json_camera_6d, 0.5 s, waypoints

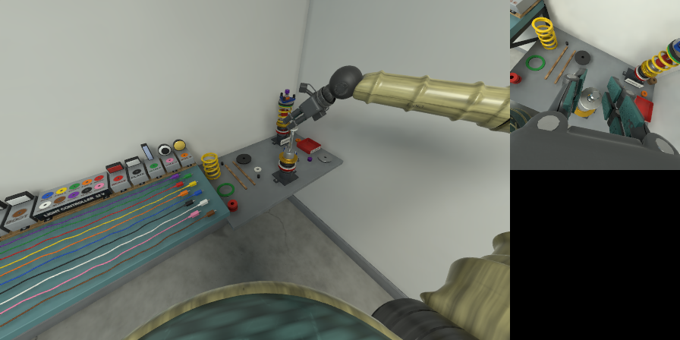R 152 -198 689, -47 23 85, 70 -48 52, 38. Base. Camera 1342, 0 -74 -67
{"arm": {"position": [0.152, -0.198, 0.689], "rotation": [-0.534, -0.843, -0.066, 0.701, -0.485, 0.523], "gripper": 0.038}, "base": [0.000, 0.000, 0.000]}

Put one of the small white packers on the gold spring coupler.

{"arm": {"position": [0.152, -0.132, 0.749], "rotation": [-0.540, -0.839, -0.067, 0.697, -0.491, 0.523], "gripper": 0.027}, "base": [0.000, 0.000, 0.000]}
